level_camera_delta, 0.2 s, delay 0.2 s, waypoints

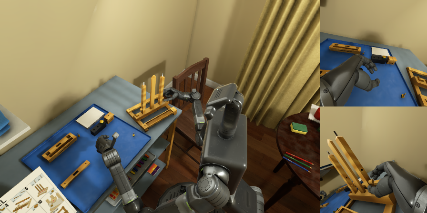R 97 1045 1100, -81 15 -57, -58 -34 74, 24, tips 15 27 125, 23 67 126, 7 67 125, -10 40 66, -22 40 58. L -198 1030 731, 26 64 72, 94 0 -34, 24, tips 15 -27 124, 24 -66 125, 6 -66 125, -10 -40 66, -21 -39 60. Base. Camera 1137, 5 72 70, 100 -7 0

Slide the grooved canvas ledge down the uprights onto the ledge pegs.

R590481506500499500501t500500500i500500500m500500500r500500499l500500502 L500500500500499500501t500499500i500500500m500500500r500500500l500500500 B500500500
